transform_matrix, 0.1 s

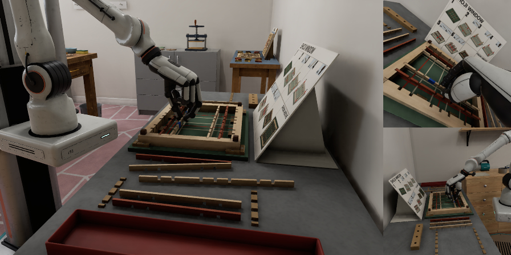R 497 142 35, 5 2 -100, 96 29 5, 3, tips 21 54 177, 34 78 178, 9 78 178, -14 57 94, -30 55 84. Camera 929 -645 314, -43 84 -34, 89 46 0
matrix: -0.288 0.956 0.049 0.497 0.957 0.288 0.020 0.142 0.005 0.052 -0.999 0.035; gripper: 0.003; thumb: 0.021 0.054 0.177; index: 0.034 0.078 0.178; middle: 0.009 0.078 0.178; ring: -0.014 0.057 0.094; little: -0.030 0.055 0.084

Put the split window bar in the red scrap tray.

matrix: -0.288 0.956 0.049 0.496 0.957 0.288 0.020 0.142 0.005 0.053 -0.999 0.045; gripper: 0.000; thumb: 0.022 0.072 0.171; index: 0.032 0.070 0.175; middle: 0.008 0.070 0.174; ring: -0.014 0.057 0.090; little: -0.030 0.056 0.081
